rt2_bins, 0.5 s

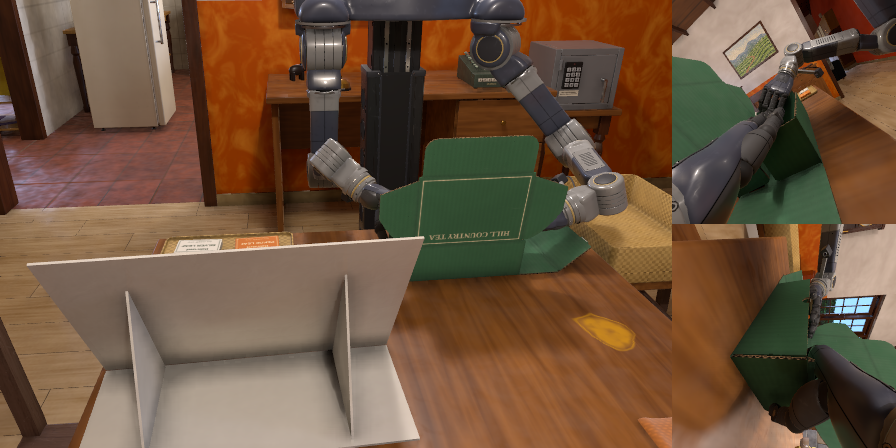R 503 -94 799, 73 6 -69, 4 99 12, 31, tips 15 25 125, 21 71 126, 4 70 125, -12 70 122, -28 71 110. L 464 114 772, -6 -53 -85, -13 85 -52, 30, tips 55 -104 75, 27 -144 97, 4 -153 102, -17 -145 98, -40 -122 87. Base. Camera 1436 -324 1304, -90 10 -43, 11 99 0

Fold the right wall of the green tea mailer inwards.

0 128 125 126 128 128 126 179 128 128 128 128 127 128 128 128 128 128 128 128 128 128 128 125 128 126 129 128 126 180 123 126 127 128 128 128 128 128 128 128 128 128 128 127 127 128 128 128
